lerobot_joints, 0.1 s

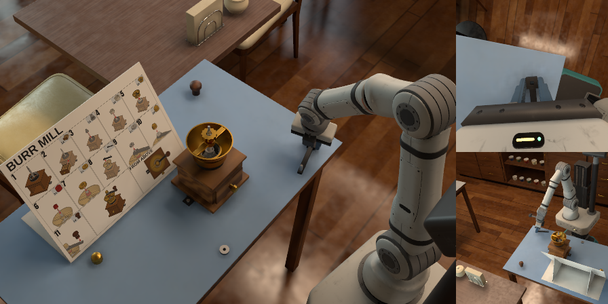R joints 8 9 131 -24 33 76, 452 -106 16, 12 -25 -96, -90 -43 -1, 24. Torso joints 329. Camera -115 705 1245, 45 -40 -80, -65 -76 1
{"j1.pos": 8.0, "j2.pos": 8.9, "j3.pos": 130.8, "j4.pos": -24.4, "j5.pos": 33.5, "j6.pos": 76.4, "grip.pos": 22, "t1.pos": 328.9}

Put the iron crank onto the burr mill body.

{"j1.pos": 8.0, "j2.pos": 8.3, "j3.pos": 130.5, "j4.pos": -23.9, "j5.pos": 34.2, "j6.pos": 75.4, "grip.pos": 11, "t1.pos": 329.0}
